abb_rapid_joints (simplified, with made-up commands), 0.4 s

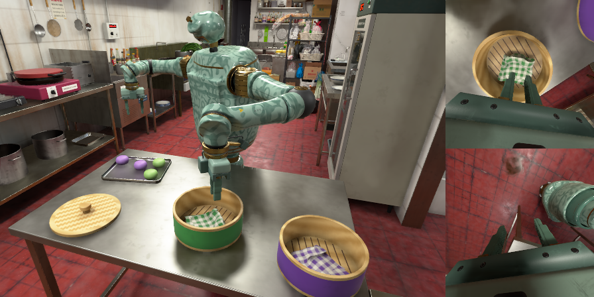R joints 86 72 -75 130 126 -115 21, 386 -302 144, 0 0 -100, -96 26 0, 60. L joints 96 85 -88 93 124 -107 24, 426 539 132, 0 -1 -100, 30 95 -1, 20. Torso joints 276. Base. Camera 762 1062 554, -51 -75 -42, -83 56 1
T_ROB_R: MoveAbsJ [86.4,71.6,-75.1,129.7,126.3,-115.5,21.3], v10, fine, tool0;
T_ROB_R: g_MoveTo 59.6;
T_ROB_L: MoveAbsJ [96.3,85.4,-88.5,93.2,123.8,-106.5,24.3], v10, fine, tool0;
T_ROB_L: g_MoveTo 20.4;
Set_torso [276.1];
Set_base [0.0,0.0,0.0];

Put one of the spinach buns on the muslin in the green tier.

T_ROB_L: MoveAbsJ [95.5,83.0,-87.7,105.5,123.7,-107.3,41.3], v200, fine, tool0;
T_ROB_L: g_MoveTo 67.8;
